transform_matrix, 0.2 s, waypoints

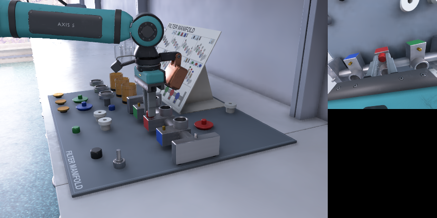R 837 -219 81, 1 0 -100, -2 100 0, 21. Base. Camera 571 -1005 391, 34 87 -35, 93 -37 -2
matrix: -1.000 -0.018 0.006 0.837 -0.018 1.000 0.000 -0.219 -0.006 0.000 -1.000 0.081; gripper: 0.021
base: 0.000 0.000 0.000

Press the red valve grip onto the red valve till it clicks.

matrix: -1.000 -0.018 0.000 0.837 -0.018 1.000 -0.001 -0.219 0.000 -0.001 -1.000 0.069; gripper: 0.000
